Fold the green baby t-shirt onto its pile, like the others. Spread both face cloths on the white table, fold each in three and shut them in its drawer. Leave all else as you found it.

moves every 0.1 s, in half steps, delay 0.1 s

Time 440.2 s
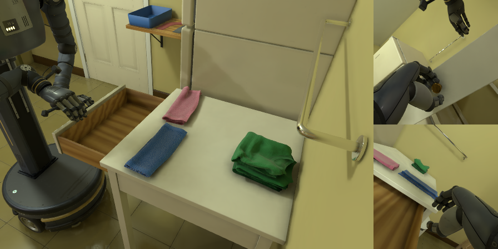C538 R409638433545587478578450462035t514522624i521572626m504572625r487572622l473574609e335604378 L392678492583538458466592517032t515475624i521428625m505426624r488431622l472429610e345637583

R502500500 L496502504t500503500i500498500m499499501r500497500l500497500
L496500506502500502500i500498500m499501501
Rm500501500r500501500l499501500 L495498512t500505500i500496500m499499501r500496500l500495500
L495498518500500502500t500503500
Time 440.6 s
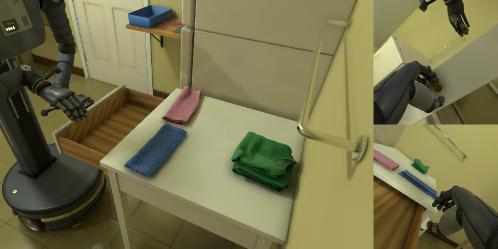C538 R409638433545587478578450462035t514522624i521572626m504572625r487572622l473574609e335604378 L391678493582539459465592518037t515478624i521426625m504426625r488428622l472426610e345636584

L496498522500500504500t500504500i500496500r500496500l500496500
L498496524i500500501m500499500
L500490526502500506500t500503500i500500501m500499500l500498500
R502500502 L502482526505500510500
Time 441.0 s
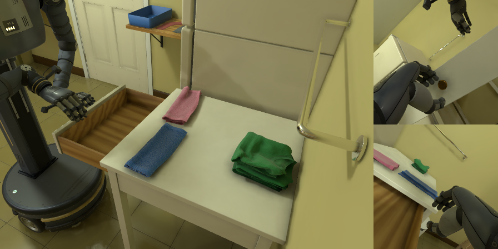C538 R409638433545586478578450462035t514522624i521572626m504573625r487573622l472575609e335604378 L390678497581541459464591519043t515481624i521422625m504424625r488424622l472422610e345634588

L506474528507500511500m500499500r500499500l500499500
L508464529507500513500
L510454531507500513500t500501500m500499500r500499500l500499500
L511450533507500511500
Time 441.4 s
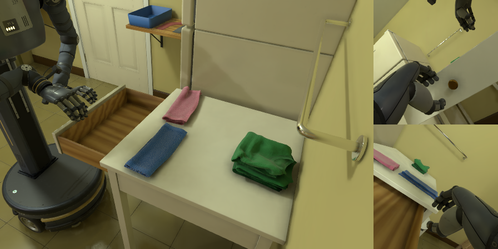C538 R409638433545586478578450462035t514522624i521572626m504573625r487573622l472575609e335604379 L391671504577551461454586523045t515483624i521423626m504423625r488423622l472421610e345626601

R502498500500500502500t501498500i500502500m500501500r500501500l500501500 L515448533507500513500t500502500i500499500m500499500r500499500l500499500
R506498504502498504500 L522448530507498515500
R513498507502496506500t500498500i500502500m500502500r500502500l500502500 L532444526507498515500i500498500m500498500r500498500l500498500
R519498511502496506500m500501500r500501500 L544440523507500517500
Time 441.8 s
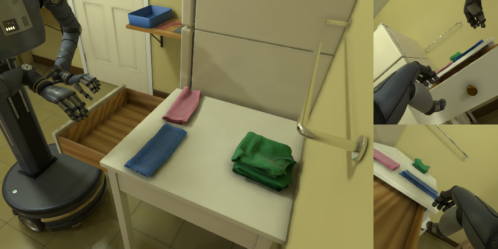C538 R410638434544588480579452463038t515520624i521573626m504573625r487574622l472575609e336603379 L395660512570562465445579528047t515485624i521422626m504422625r487422622l472420610e348617611

R525496514502496506500t500498500i500502500m500502500r500502500l500502500 L554438520509500517500t500502500i500498500m500498500r500498500l500498500
R530498520502496506500r500501500 L562442517509500517500
R536498521502496506500t500498500i500502500m500502500r500502500l500502500 L563450513510500519500r500499500
R540496523502496506500 L565460511509500517500
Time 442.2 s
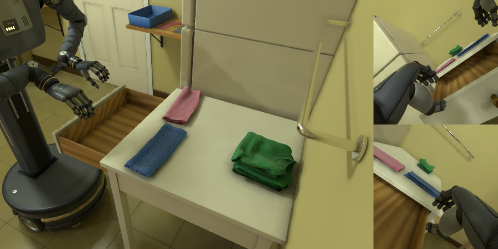C538 R416638437540590483582456464042t515519624i521575626m504575625r487576622l472577609e342604381 L407648516561573469435568533051t515486624i521420626m504420625r487420622l472418610e358608618

R544496527502496506500t500498500i500502500m500502500r500502500l500502500e544496519 L571470507509498517500
R546496528502494506500i500501500m500501500e546494521 L578478502507498517500
R548496528502494506500t500498500i500502500m500502500r500502500l500502500e542496523 L586482497507498517500
R550496528502496506500e542498527 L594484495509498517500
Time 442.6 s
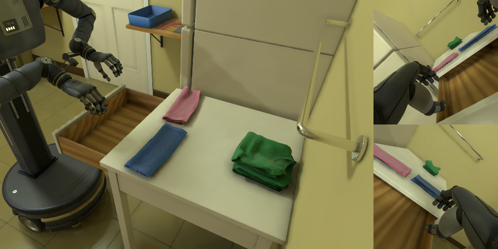C538 R424637442537592485585460466045t515517624i521577626m504577626r487577622l472579609e349603385 L421642517552581474427558536051t515487624i521420626m504420625r487420622l472418610e368605619

R552496528502496506500t500498500i500502500m500502500r500502500l500502500e542496529 L600484490509498517500
R552498526502496506500e538496527 L603486488507498517500
R550498524502496506500t500498500i500502500m500502500r500502500l500502500e536494527 L601488486507498517500
R550498522502496506500e534492525 L599490484507500515500
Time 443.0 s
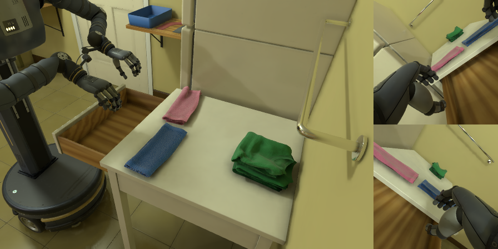C538 R437637449532594488589466469049t515515624i521579626m504579626r487580622l472582610e360602392 L445639515540590481419544539051t515487624i521420626m504420625r487420622l472418610e388604612

R550498520502496506500e534492525 L595492485507500515500
R548500518502496506500e532492526 L587494485507498517500
R549500516503496508500 L579496486507498515500
R551500512503496508500 L571498486505500512500
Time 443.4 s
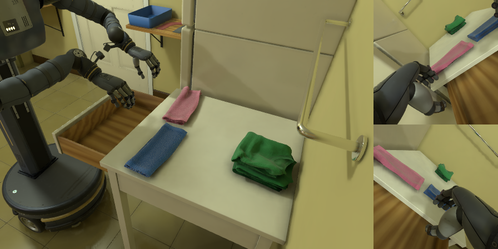C538 R446637453528595490591470470051t515514624i521580626m504580626r487581622l472583610e366601397 L463638512529595486415533541051t515487624i521420626m504420625r487420622l472418610e398604605

R553504512503496508500 L565502489505500510500
R555506512503498508500 L565504491505498510500
R557508510503498508500 L563506491503498510500
R559510507503496510500 L559508489503498510500
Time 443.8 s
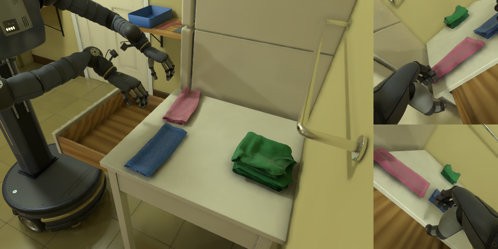C538 R458638456522597493593477472051t515514624i521580626m504580626r487581622l472583610e373599403 L478638510521597490412523542051t515487624i521420626m504420625r487420622l472418610e407605596

R561510507503496510500e533480538 L557510490505498508500
R563510507503498508500e533478542 L555512490505500508500
R565512505503498508500 L551516490505500508500
R565512505503496508500 L547518490505498510500
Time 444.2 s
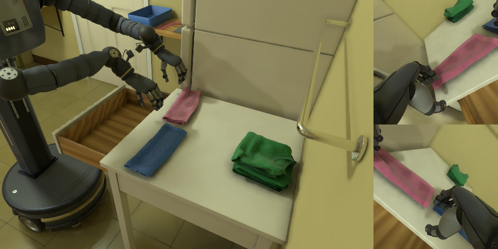C538 R471640458514599495595485474051t515514624i521580626m504580626r487581622l472583610e380595412 L490640508514599493411515542051t515487624i521420626m504420625r487420622l472418610e414604586

R550508502502496504500 L535514491
R522504500 L516504495502500502500
R502500500500500500500
hold
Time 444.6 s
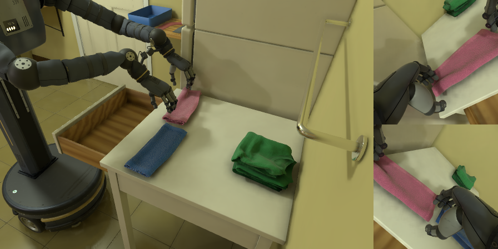C538 R481642459510599497596489476051t515514624i521580626m504580626r487581622l472583610e385592421 L498643506509600496410510542051t515487624i521420626m504420625r487420622l472418610e418604579

hold
hold
hold
R500502500
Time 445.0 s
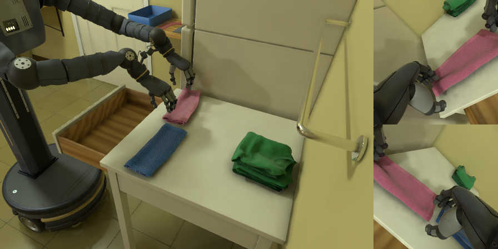C538 R481642459510599497596489476051t515514624i521580626m504580626r487581622l472583610e385592421 L498643506509600496410510542051t515487624i521420626m504420625r487420622l472418610e418604579

hold
R500500500
hold
hold
R502502500 L504502500
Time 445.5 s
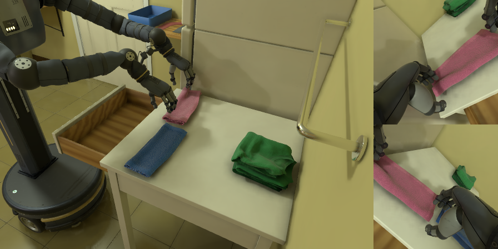C538 R481642459510599497596489476051t515514624i521580626m504580626r487581622l472583610e385593421 L498643506509600496410510542051t515487624i521420626m504420625r487420622l472418610e418604579

R504506500 L506504502
R506508502 L508506499
R506508502 L510508499500498500500
R506510502 L512508499
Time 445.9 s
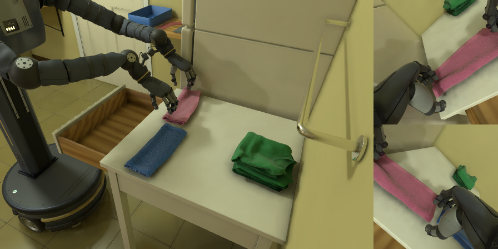C538 R482644459510599497596490476051t515514624i521580626m504580626r487581622l472583610e385593423 L499644506509600496410510542051t515487624i521420626m504420625r487420622l472418610e419604578

R504512502 L510510501
R504512502500498500500 L508510501
R504512502 L506512500
R502512502 L502512500
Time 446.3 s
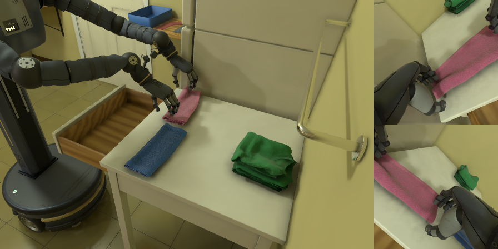C538 R484647459510599497597490477051t515514624i521580626m504580626r487581622l472583610e385594425 L501647506509600496409510541051t515487624i521420626m504420625r487420622l472418610e419604576

R500514500 L500514500498500498500
R500514500e500498500 L500514502
R500512502e502494500 L500512502e500498502
R500510500e502494500 L500512500
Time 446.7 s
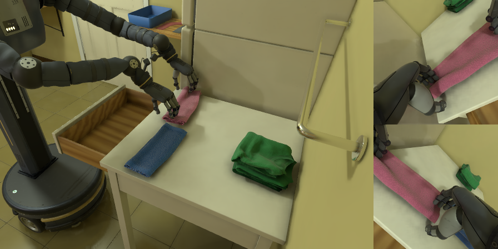C538 R484650459510599497597489477051t515514624i521580626m504580626r487581622l472583610e385594425 L502649506510599495409511541051t515487624i521420626m504420625r487420622l472418610e418605576

R500510500e502494500 L500512500
R500510500e502496502 L500510500
R500508502 L500508500
Li500499500
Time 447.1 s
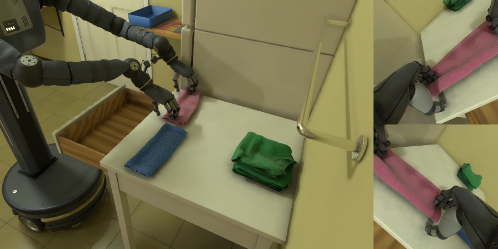C538 R484652459510599497597489477051t515514624i521580626m504580626r487581622l472583610e386593426 L502652506510599495409511541051t515487624i521420626m504420625r487420622l472418610e418606576

Lm500499500
hold
Rm500499500
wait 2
R496502500m500499499 L496502500
R492502503 L494502502i500499499
R488500503500502500500 L490502503
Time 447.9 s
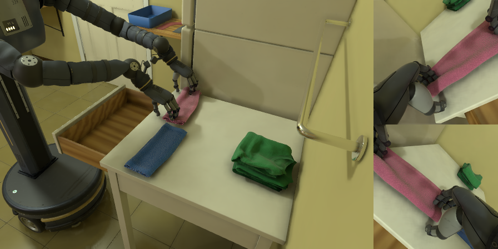C538 R483652460510599497597489477051t515514624i521580626m504580625r487581622l472583610e386593425 L501652506510599495409511541052t515487624i521419626m504419625r487420622l472418610e418606577

R486500505i500500499 L488502503
R484500505 L486502505i500501500
R484500505500502500500 L486502505500502500500m500501500
R485500507m500500501 L486502505
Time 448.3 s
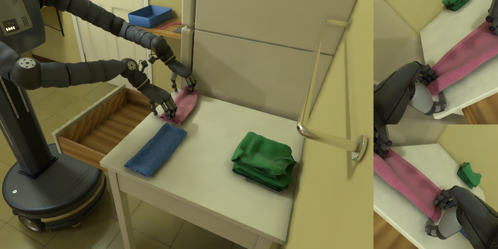C538 R480652461511599497596489476051t515514624i521580625m504580625r487581622l472583610e384594423 L499652507510599495410511541053t515487624i521418625m504418625r487420622l472418610e416606579

R485502507500502498500i500500501 L486502505500502500500
R485502507 L486502505i500502500m500502500
R483500507500502500500 L486500505502502502500i500502501
R484500505i500499500 L486500505
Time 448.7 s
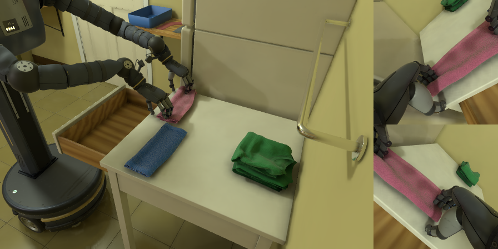C538 R477652462512599497596488474052t515514624i521581626m504580626r487581622l472583610e383596421 L496652508510599495410512542052t515487624i521419625m504419625r487420622l472418610e415606582

R486502505500502500500 L488502505500502500500
R488502505 L490502503
R490500505500502500500i500499500 L492502503
hold
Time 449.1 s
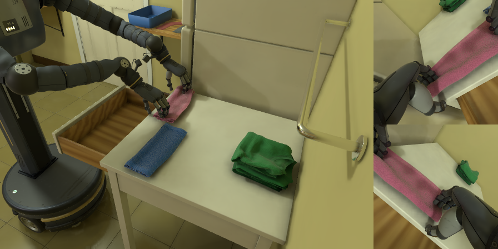C538 R474652463512599497595488473051t515514624i521580625m504580626r487581622l472583610e382597420 L494652509511599495411512543052t515487624i521420626m504419625r487420622l472418610e414606584

Rm501499500 L498502502m500502500
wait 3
Rm500500499 Li500501499
hold
R500500502m499500499 Lm500501500
Rm499500500
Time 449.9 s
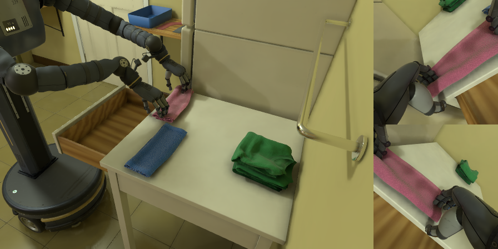C538 R473652464512599496595488472051t515514624i521580626m505580625r487581622l472583610e382597420 L493652509510599495411512543051t515487624i521420625m504420625r487420622l472418610e414607584

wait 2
R496500500 L498502500
R494500502 L496502500500502500500
R494502502 L496502502m501500500
R492502503500502500500i500500499m500499501 L494502502i500500501
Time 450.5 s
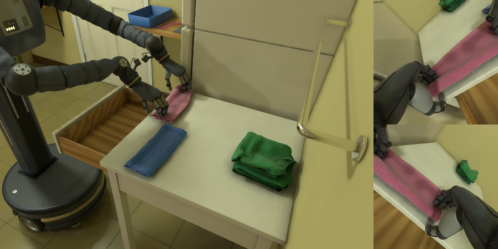C538 R473652464512599497595488472051t515514624i521580626m504580625r487581622l472583610e382597420 L493652509511599495411512544051t515487624i521420625m504420625r487420622l472418610e413606585

R492500503 L492502503500502500500
R492500503500502498500 L492502503
R490502503 L492502501498502498500m499501500
R488502505i500500501 L490502503498502498500
